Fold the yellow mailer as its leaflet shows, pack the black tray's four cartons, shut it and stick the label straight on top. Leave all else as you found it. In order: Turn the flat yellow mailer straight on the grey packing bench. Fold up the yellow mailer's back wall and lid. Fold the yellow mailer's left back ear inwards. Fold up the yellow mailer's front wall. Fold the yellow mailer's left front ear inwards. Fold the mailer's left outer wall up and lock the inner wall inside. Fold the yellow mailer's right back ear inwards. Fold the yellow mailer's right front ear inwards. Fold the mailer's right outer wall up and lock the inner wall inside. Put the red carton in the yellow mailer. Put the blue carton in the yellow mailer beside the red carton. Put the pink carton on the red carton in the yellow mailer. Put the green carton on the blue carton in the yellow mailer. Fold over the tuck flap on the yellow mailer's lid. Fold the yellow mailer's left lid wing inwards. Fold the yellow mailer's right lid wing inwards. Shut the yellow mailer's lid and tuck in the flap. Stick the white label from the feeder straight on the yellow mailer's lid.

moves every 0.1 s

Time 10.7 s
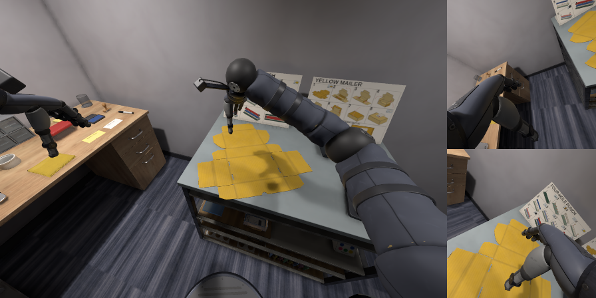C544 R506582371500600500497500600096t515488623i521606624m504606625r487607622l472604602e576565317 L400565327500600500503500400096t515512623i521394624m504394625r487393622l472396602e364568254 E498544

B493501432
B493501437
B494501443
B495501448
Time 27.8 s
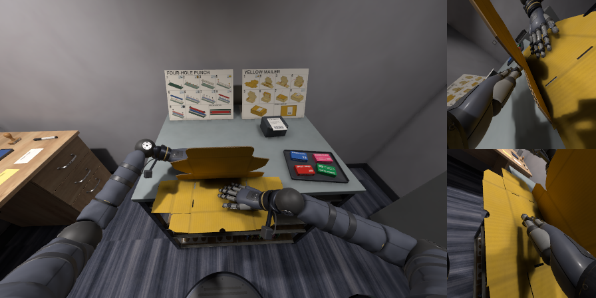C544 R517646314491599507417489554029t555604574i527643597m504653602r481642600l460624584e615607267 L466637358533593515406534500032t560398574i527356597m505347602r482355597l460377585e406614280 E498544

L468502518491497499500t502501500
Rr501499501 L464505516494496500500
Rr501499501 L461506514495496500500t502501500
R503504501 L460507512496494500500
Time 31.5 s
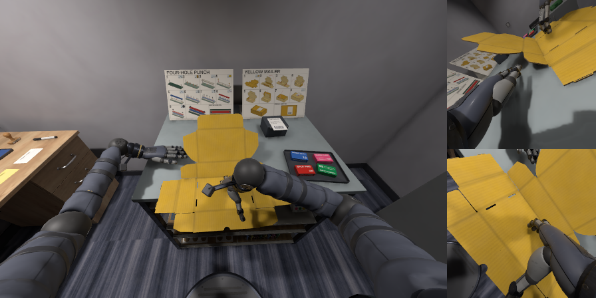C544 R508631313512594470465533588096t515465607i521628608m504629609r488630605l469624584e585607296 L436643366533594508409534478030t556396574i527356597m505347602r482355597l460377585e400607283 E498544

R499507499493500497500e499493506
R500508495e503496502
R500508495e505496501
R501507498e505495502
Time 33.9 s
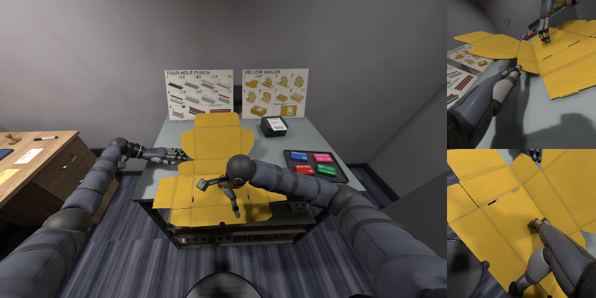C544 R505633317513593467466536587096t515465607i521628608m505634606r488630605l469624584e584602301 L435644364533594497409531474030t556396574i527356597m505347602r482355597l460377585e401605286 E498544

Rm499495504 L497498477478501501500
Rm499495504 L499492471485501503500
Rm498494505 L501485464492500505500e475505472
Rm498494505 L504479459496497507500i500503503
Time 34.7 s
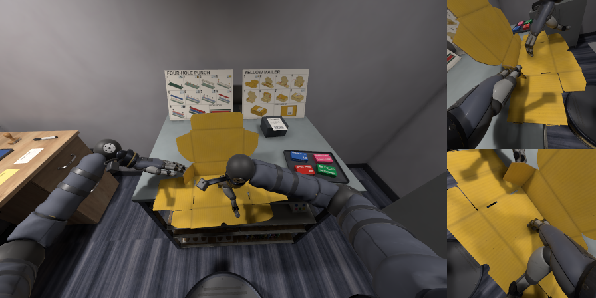C544 R505633317513593467466535587096t515465607i521628608m504631608r488630605l469624584e584602301 L441631332519594472414502449028t556396574i525359600m505347602r482355597l460377585e384604264 E498544

L545484478497479512500i504496495
Rm499494504 L550487486497481511500
Rm500494504 L548492495498485508500i500499500m501499499
L537497504499491504500i498501501m501499499
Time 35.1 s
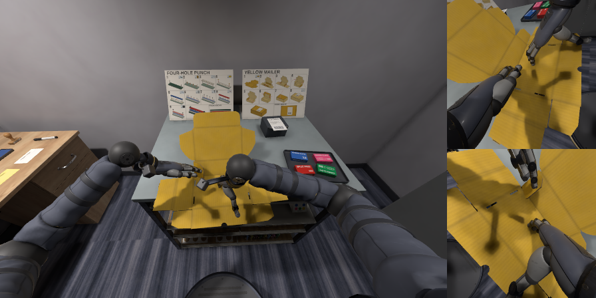C544 R505633317513594467466535587096t515465607i521628608m503630609r488630605l469624584e584602301 L459625325512596473431489429030t556396574i529356595m504347603r482355597l460377585e387605269 E498544

L517504503503496501500i498501502m501499499
L494510495511500500500i499501501m501499498
Rm499495504 L475515487518504500500
L464518482523506499500
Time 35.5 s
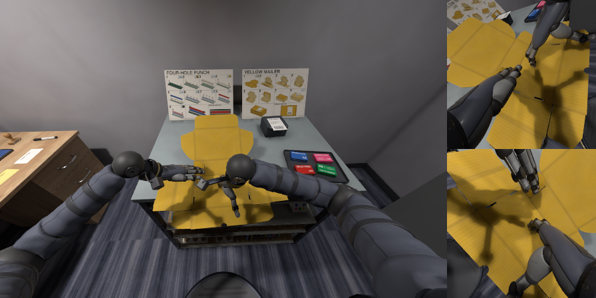C544 R505633317513594467466535587096t515465607i521628608m504629609r488630605l469624584e584602301 L460629324510599488434498425030t556396574i527357597m505346601r482355597l460377585e383606261 E498544

L459518479523508498500m500500501
L457514476516512497500m500501501
Rm500496504 L457510476509515496500
L464507481505513496500
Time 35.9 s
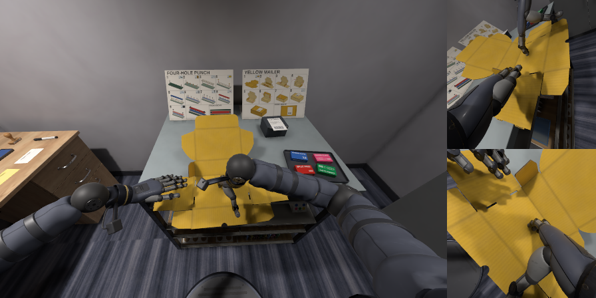C544 R505633317513593467466535587096t515465607i521628608m503629609r488630605l469624584e584602301 L443635315515598510422518440030t556396574i527357597m505347602r482355597l460377585e366585236 E498544

L475506487503509497500
Rm501496503 L483505489501507498500
L485504489501508498500
Rm501497503 L485504489501508498500
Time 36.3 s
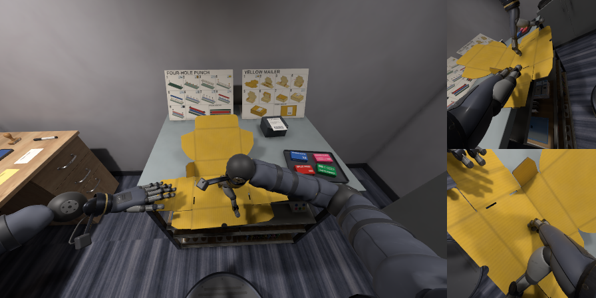C544 R505633317513594467466535587096t515465607i521628608m504628609r488630605l469624584e584602301 L433637309520597512416523451030t556396574i527357597m505347602r482355597l460377585e362567233 E498544

Re500502499 L486505488501508498500e498458514
Re499502499 L485508483501509498500e500464511
L482510476502510497500
Rm500498503 L483513470502511495500
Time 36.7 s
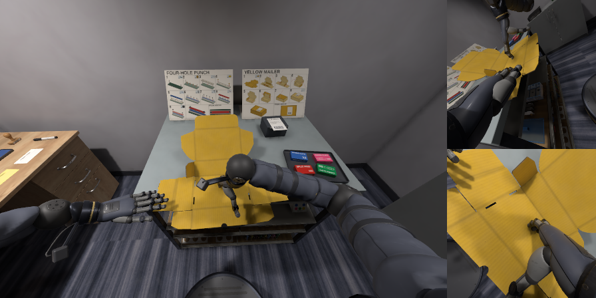C544 R505633317513594467466535587096t515465607i521628608m504628610r488630605l469624584e584602301 L427640301525596511411527463030t556396574i527357597m505347601r482355597l460377585e361552237 E498544

L486518470502510494500
L492524472502510494500
Rm500498502 L503531479501508495500
L515535487500506496500
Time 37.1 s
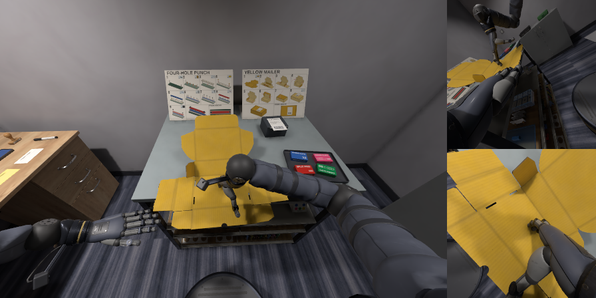C544 R505633317513594467466535587096t515465607i521628608m504629610r488630605l469624584e584602301 L424650290534593510410536476030t556396574i527357597m505347601r482355597l460377585e361557235 E498544

L526529493500503498500
Rm500499502 L534517498e503529501
L545509500500500501500
L555504502500501502500
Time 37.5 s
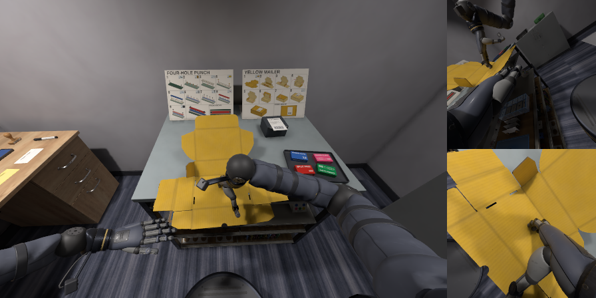C544 R505633317513594467466535587096t515465607i521628608m504629609r488630605l469624584e584602301 L438659288536593509410537478030t556396574i527357597m505347601r482355597l460377585e362572235 E498544

L548501502499500502500
Rm500499502 L533498503500500502500
L522496499499500501500
Rm500500502 L517492494498499501500
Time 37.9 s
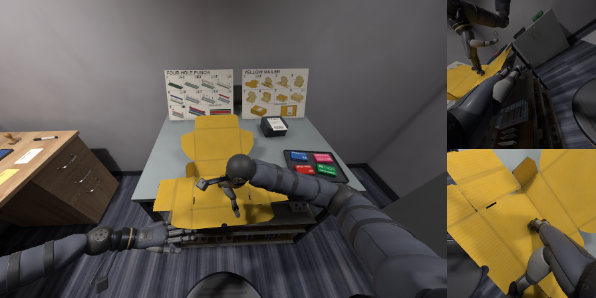C544 R505633317513594467466535587096t515465607i521628608m504629609r488630605l469624584e584602301 L454659288533594508409534478030t556396574i527357597m505347601r482355598l460377585e365580238 E498544

L516484492495499500500
L518475492491499500500
L515470493487498500500
L510467496485498499500r500498498
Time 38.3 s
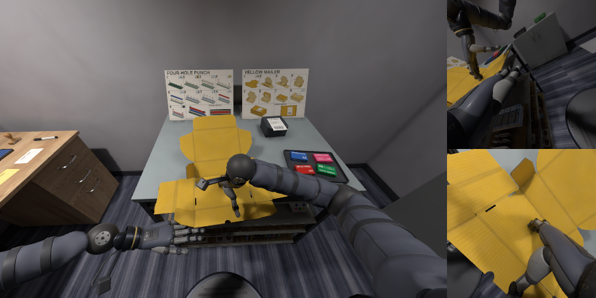C544 R505633317513594468467535588096t515465607i521628608m501628609r488630605l469624584e584602301 L461650284533594497409531472030t556396574i527357597m505347602r482359602l460377585e364578241 E498544

Rm504502501 L505466504484497499500m500501502r500496495
L503466511484497499500m499500500r500494493
Rm505502502 L502472515486498499500m499500501r500493492l500502502
Rm506501503 L502479516489498499500m500499500r499493491l499499498
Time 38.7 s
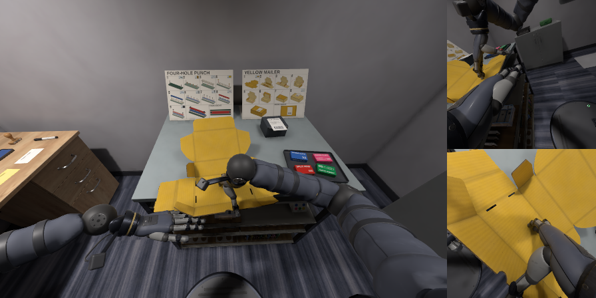C544 R505632318513594469467533588096t515465607i521628608m501630607r487630605l469624584e584602302 L462637285534591477411524462030t556396574i527357597m504347602r483359602l461379588e364575244 E498544

L502487513493499499500r499493491
Rm507499504 Lm500500499r499492490l499496494
Rm507496505 Lm500498498
Rm507491506 Lm500498497r499497496l499495494
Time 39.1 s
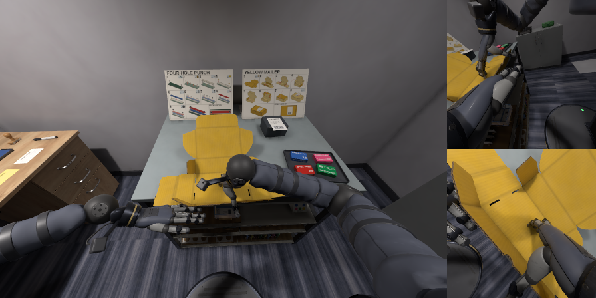C544 R505633317513594469467534588096t515465607i521628608m503637605r487630605l469624584e584602301 L462634287535589471411521459029t556396574i527357597m505348604r482352594l460381588e364576246 E498544

Rm506489507 Lm500498498r500498497l499494493
Rt500501502i500499502m505488508r500497502l501497503 L500498503m500498498r500502503
R499508500494497499500t500508508i500491509m502481513r500489509l502490510 L502498505501500500500r500504505l500494494
R498508503495496499500t500511509i500489509m501481513r500488510l502490510 L504498507501499500500m500498498
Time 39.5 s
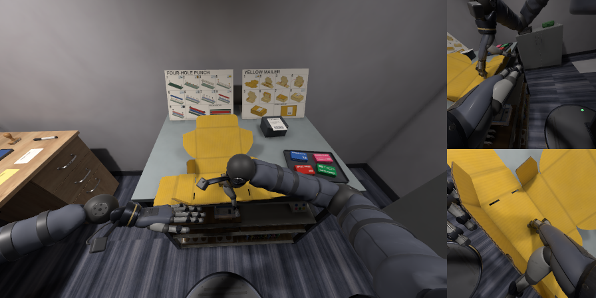C544 R505632318513594469467533588096t515467610i520627610m503635607r487626608l470621588e584602301 L463634287535589471411521459030t556396574i527357597m505346602r482353595l460379587e364576246 E498544

R498508505t500511508i501486510m501482512r500488509l501492508 L506498507l500494493
R498508506495498499500t500508505i501484510m502482511r500487508l501491507 L505499508501499499500l499496494
R498507506i500487508m502482511r500487506l501489508 L503499507m500501500l498496494
R498509505496499499500t500503501i500485505m502483509r500487504l500490507 Lm500501501
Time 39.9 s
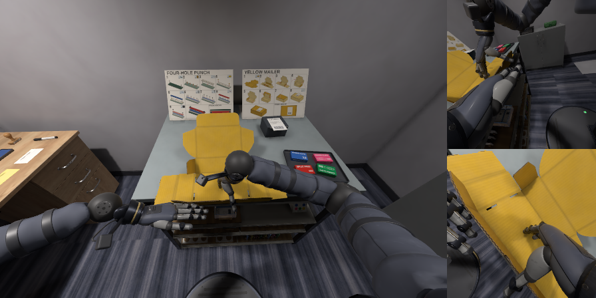C544 R503632322513595470465532588096t515478618i521609623m502623617r488610620l472608599e583601302 L465634289536589471412522457031t556396574i527357597m505345601r482355597l462377586e365578248 E498544

R498511505497499499500t500503501i500486502m502484508r500489502l500490506 L500500503501500500500m500501501
R498514505t500505503i500491501m502485507r500488501l500493504 Lm500501501l497496494
R498516504496499499500t500505503i500494500m502487505r500495500l501494503 Ll497496494
R499517503t500497498i500496501m502489504r500496500 Ll497497494
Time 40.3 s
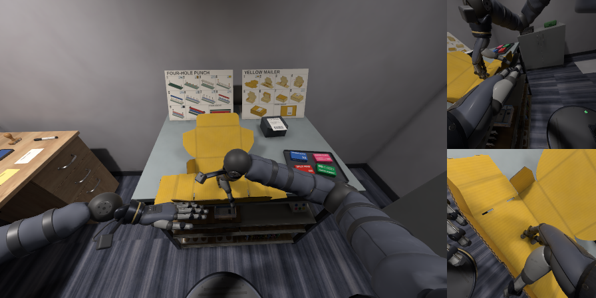C544 R502633325512596473465529589096t515479619i521596625m502611622r488597622l472599605e582601303 L465634289536589472412522458030t556396574i527357597m505347602r482355597l460376584e365578248 E498544

R499518502495499499500i500497500m502490503r500497500l500498501
Rm502492503l500498501 L499501503l501500500
Rm502495503l500497501 Ll501500501
Rm502490503
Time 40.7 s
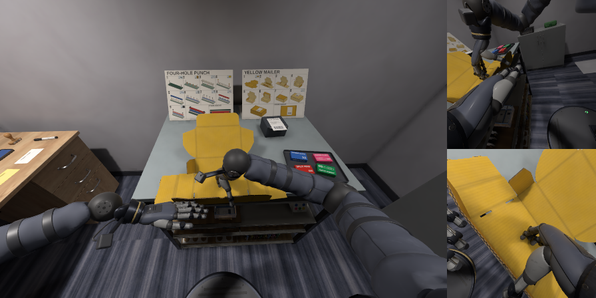C544 R501633327511596474464528589096t517476617i521592625m502604622r488593622l472595607e582601303 L465634290536589473412522458030t556396574i527357597m505347602r482355597l460376583e365578248 E498544

hold
Ll500501501
Rm502490503
L500501503l500502502
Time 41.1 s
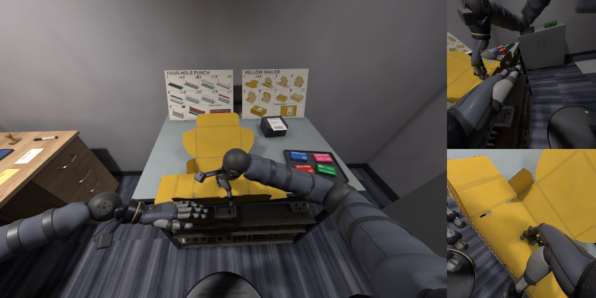C544 R501633327511596474464528589096t516474615i521592625m502603622r488593622l472593607e581601303 L465634289536589472412522458030t556396574i527357597m505347602r482355597l460376584e365578248 E498544

Rt499501500
Rt499508503i500495500m502494503r500497500l500498501
hold
Rr500497500
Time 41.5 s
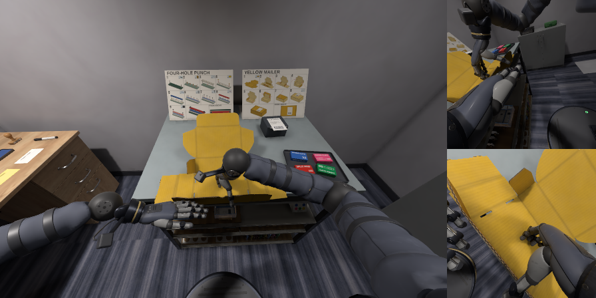C544 R501633327511596474464529589096t516472614i521590625m502600623r488591622l472593608e581601303 L465634290536589472412522458030t556396574i527357597m505347602r482355597l460377585e365579248 E498544

Rt499508504 L496501502
L486502500500501500500
L475504499501502499500
L464505498502502500500
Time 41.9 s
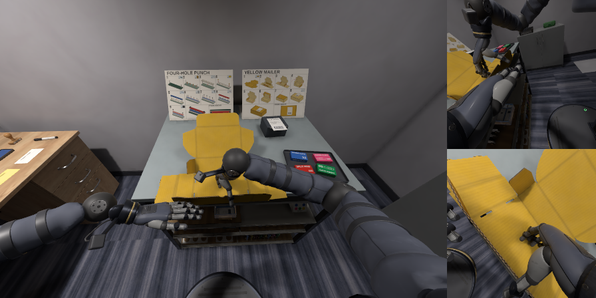C544 R501633327512596474464529589096t516476616i521587625m502601623r488590622l472591608e581601303 L459634289536589473412523459030t556396574i527357597m505347602r482355597l460377585e364575245 E498544

L459505498502501500500
L463503501502500501500
L472501508502499502500
L480499522502498503500
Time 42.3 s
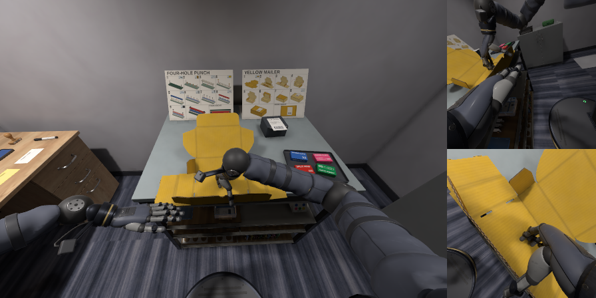C544 R501633327512596474464529589096t516477617i521587625m502601623r488590622l472591608e581601303 L444636289535591476411523460030t556396574i527357597m505347602r482355597l460377585e361565238 E498544

L488497534502497504500
L498497541502497505500
L508498543501498506500e507525527
L514501541500499507500r500501501e510526533
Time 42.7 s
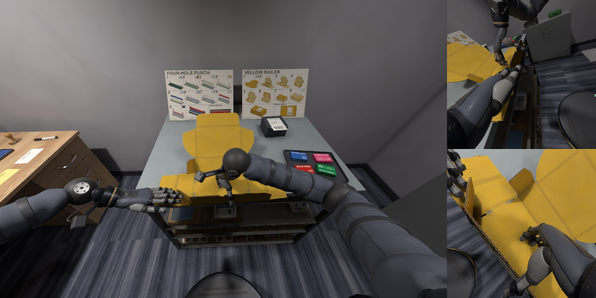C544 R501633327512596474464529589096t516478617i521587625m502600623r488590622l472591608e581601303 L442634305529593480411519457030t556396574i527357597m505347602r483356598l460377585e363572245 E498544

L520502533497499507500r499499500
L528499516494498506500
L532496502493497504500m499499499
L530497495r500500499
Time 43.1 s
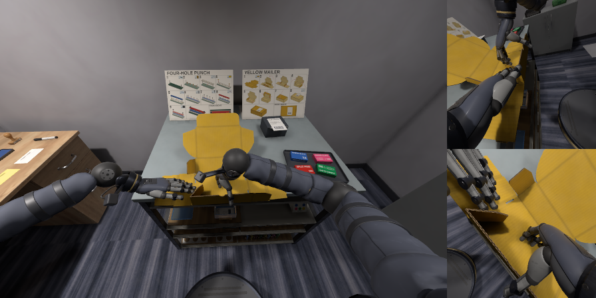C544 R501633327512596474464529589096t516479617i521587625m502600623r488590622l472591608e581601303 L452634312522594474411508454029t556396574i526357597m505347602r482355597l460377585e368581257 E498544

L523499495r500499498
L511501498499500500500
L503501500r500499498
Li502499499r500498497
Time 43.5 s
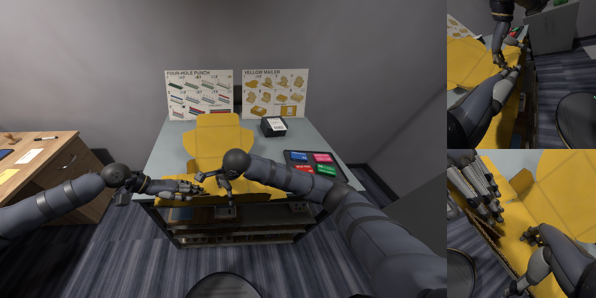C544 R501633327511596474464529589096t516479617i521587625m502600623r488590622l472591608e581601303 L458634311522594472412507453030t556396574i526357597m504347602r482356599l460377585e369583260 E498544

Lr500498497
hold
hold
Lr500497497e501505498
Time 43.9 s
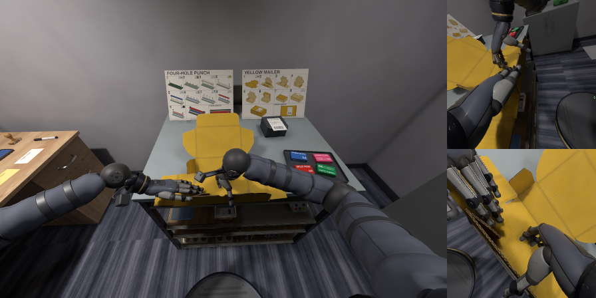C544 R501633327511596474464529589096t516479617i521587625m502600623r488590622l472591608e581601303 L458634311522594472412507453030t556396574i526356596m504347602r483357601l460377585e369583260 E498544

Le504514496
Li502500499r500497497e506521493
Lr500498497e508524492
Li502500500e509525492
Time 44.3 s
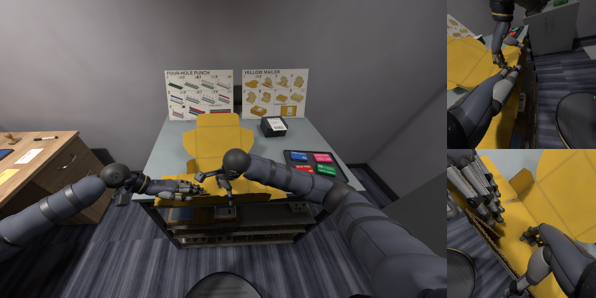C544 R501633327511596474464529589096t516479617i521587625m502600623r488590622l472591608e581601303 L458634311522593472412507453030t556396574i527356596m504347602r483355598l460377585e372591257 E498544

Li501501501e511527492
Lr500499498e514528492
Lr500499498e516529492
Le519530493
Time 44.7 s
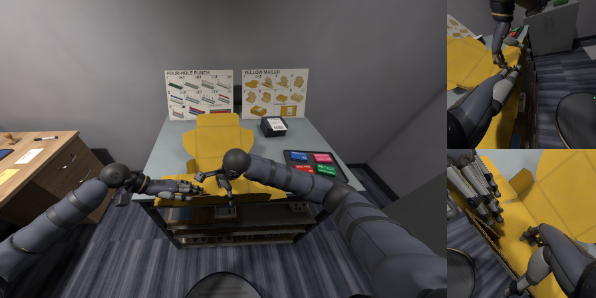C544 R501633327511596474464529589096t516478617i521587625m502600623r488590622l472591608e581601303 L458633311522593472412507453030t556396574i527357597m504347602r483357600l460377585e377602253 E498544

Li501501501e522532493
Li501501502e526532494
Li501500501e523526495
Li500501501
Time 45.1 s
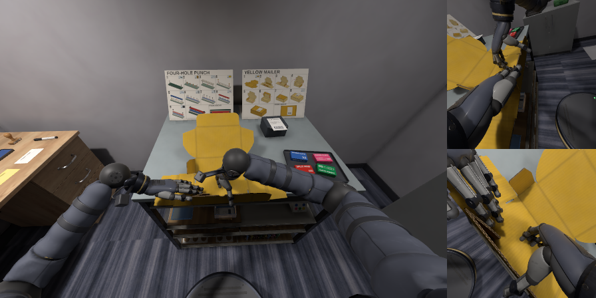C544 R501633327511596474464528589096t516478617i521587625m502600623r488590622l472591608e581601303 L458633311523593472412507453030t556396574i527356597m504347602r483358601l460377585e387615251 E498544

Li500501500
Li501500500
Li501500500
Li500501501
L496500501501500500500i500501501
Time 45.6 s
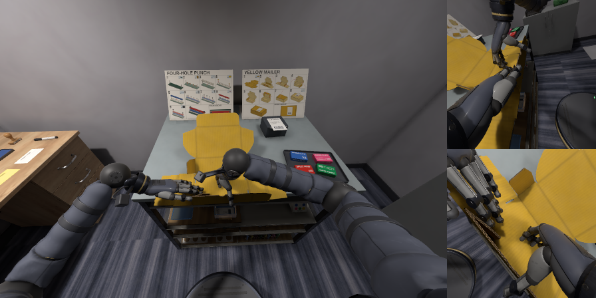C544 R501633327511596474464528589096t516478617i521587625m502600623r488590622l472591608e581601303 L458633311522594473412507453030t556396574i527357597m504347602r483358601l460377585e388616251 E498544

L488498501503500500500
L474498499506500499500
L459499496510499498500e482488463
L452504489513498497500e484487448
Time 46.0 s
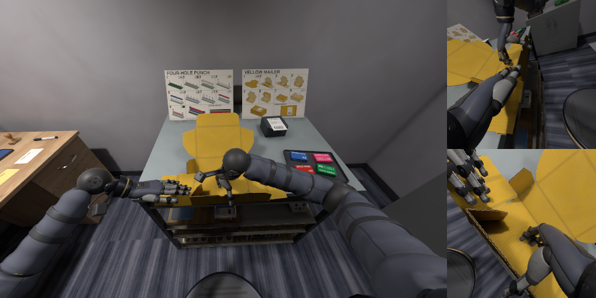C544 R501633327511596474464529589096t516478617i521587625m502600623r488590622l472591608e581601303 L445633309525596484413515453030t556396574i527357597m504347602r483358601l460377585e382612241 E498544

L453511482514497496500e492490437
L459518475515496496500i500499499e505496430
L467523468515495496500e521503428
L476529466513494496500
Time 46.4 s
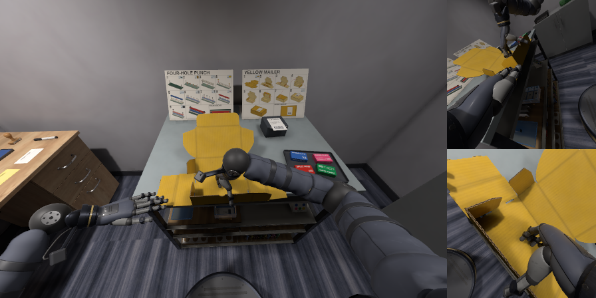C544 R501633327511596474464529589096t516479617i521587625m502600623r488590622l472591608e581601303 L428640298531595508417531453030t556396574i527356597m504347602r483358601l460377585e384610212 E498544

L485538467512494497500
L494542477510495497500
L502539492506495497500
L505528508503496497500
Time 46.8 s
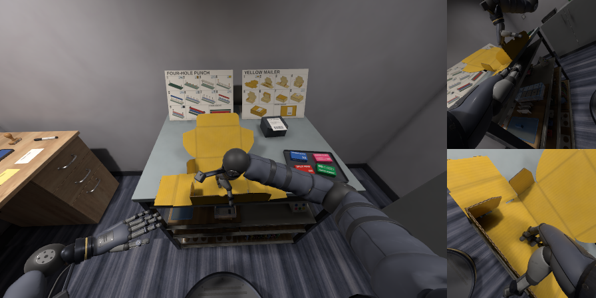C544 R501633327511596474464528589096t516479617i521587625m502600623r488590622l472591608e581601303 L427656291535591522423541451030t556396574i527356596m504347602r483358601l460377585e400615195 E498544

L503515519501498498500
L501506524
L501502524
L503495518
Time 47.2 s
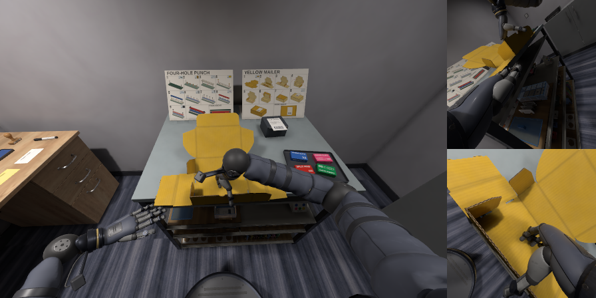C544 R501633327511596474464528589096t516479617i521587625m502600623r488590622l472591608e581601303 L427658300536591523424543451030t556396574i527356596m504347602r483358601l460377585e400619202 E498544

L504484510499499501500
L510475508501500503500
L517470514506503505500
L521472525511504507500
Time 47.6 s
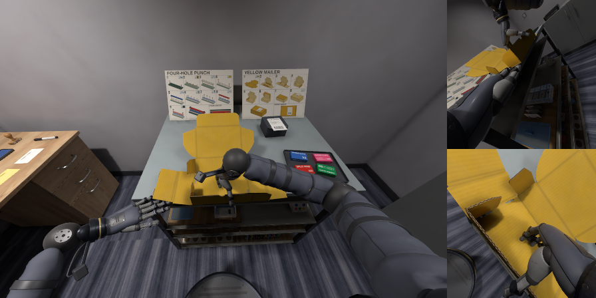C544 R501633327512596474464528589096t516479617i521587625m502600623r488590622l472591608e581601303 L432648305531591528421541455029t556396574i527356596m504349604r483358601l460377585e397619205 E498544

L520477535514503509500m500497497
L515484541511502508500
L506491543504500505500
L500497545497496504500i493503504
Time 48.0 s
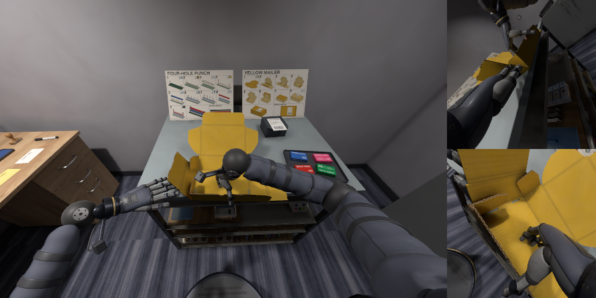C544 R501633328512596475465528589096t518479617i521587625m500601623r488590622l472591608e582601304 L437640321524589538416539463032t556396574i535353592m504346601r483358601l460377585e395622219 E498544

L498499546494494503500i491503505m500501501
Rt498503502i500499501m504494503r500499500l500499500 L498501544491492502500i489504505e500504546
L499503540488491502500i494504505
Ri500499500 L500503536487489500500i497502502
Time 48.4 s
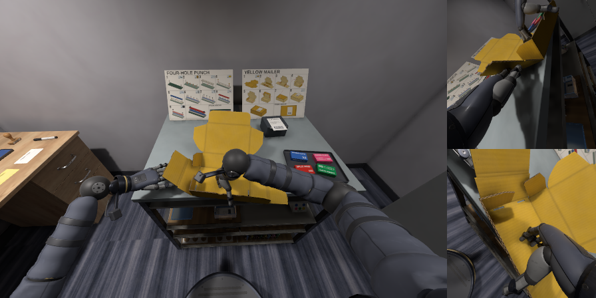C544 R501633327511596475465528589096t518480619i521587626m501600623r488589622l472590608e581601303 L436641338518594528419531449029t556396574i524359599m504347602r483358601l460377585e394623238 E498544

L501505532484487498500i499501501
L506506524482486496500t501500500i501499499
L513505515481484495500i503498498
L518504508482486495500t499499500
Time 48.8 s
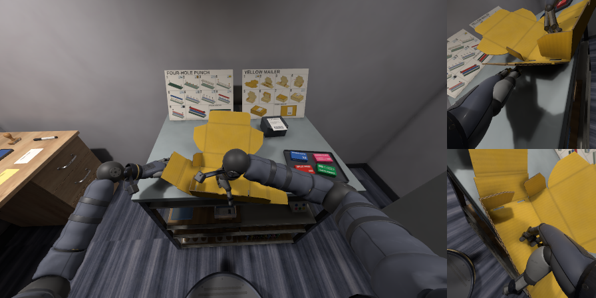C544 R501633327511596475465528589096t517481619i521586625m501600622r488589622l472590608e581601303 L440643345521598506434519427030t557397575i525357598m504347602r483358601l460377585e397623252 E498544

L521502504485490495500
L522500503491497496500i501499499
L524499504496505498500
L520498507501514498500t501500499
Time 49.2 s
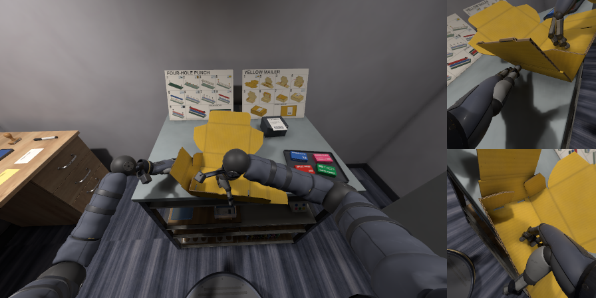C544 R501633327511596475465528589096t517481619i521586625m501600622r488589622l472590608e582601303 L450642347525597495435513425029t554395575i526356597m504347602r483358601l460377585e402624259 E498544

L510498510504522498500e507494524
L503499513506526497500
L503499514508527496500i503499499
L505498514510526496500
